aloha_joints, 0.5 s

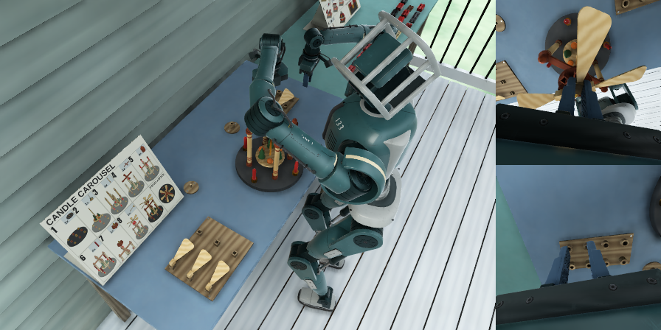R joints 99 95 -93 130 94 -96 44, 297 -382 183, 0 0 -100, 15 99 0, 28. L joints 122 2 -94 82 -57 95 35, 377 -65 336, -4 4 -100, -70 -71 -1, 11. Torso joints 407. Base. Camera 120 934 1249, 20 -59 -78, -95 -32 0
[2.122, 0.027, -1.636, 1.433, -0.990, 1.651, 0.620, 0.10, 1.733, 1.655, -1.617, 2.277, 1.635, -1.671, 0.771, 0.25, 0.407, 0.000, 0.000, 0.000]

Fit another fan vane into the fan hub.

[2.106, 0.032, -1.649, 1.459, -1.004, 1.625, 0.638, 0.00, 1.733, 1.656, -1.617, 2.277, 1.635, -1.671, 0.771, 0.25, 0.407, 0.000, 0.000, 0.000]
